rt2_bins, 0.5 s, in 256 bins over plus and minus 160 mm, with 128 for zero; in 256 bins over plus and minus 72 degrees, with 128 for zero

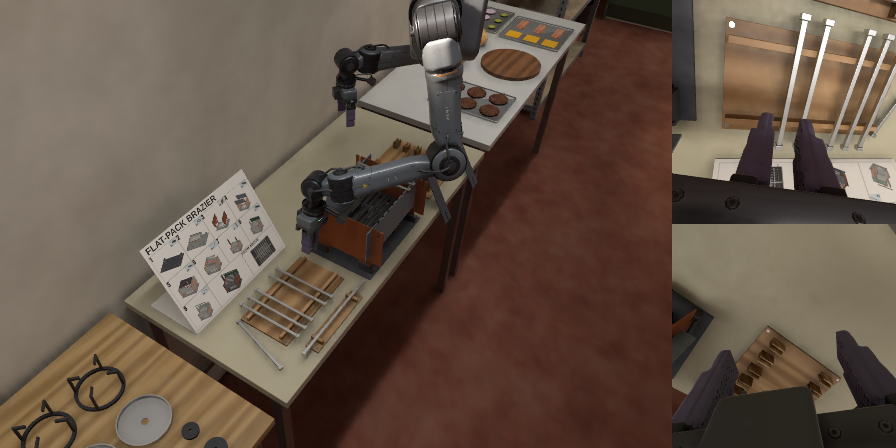R 275 -160 233, 0 0 -100, 34 -94 0, 94. L 353 406 147, 10 18 -98, 49 85 21, 22. Base. Camera 195 1592 1389, 5 -72 -69, -100 -6 0

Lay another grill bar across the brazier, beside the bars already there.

0 128 128 128 128 128 128 0 140 146 62 132 126 128 195 128 128 128
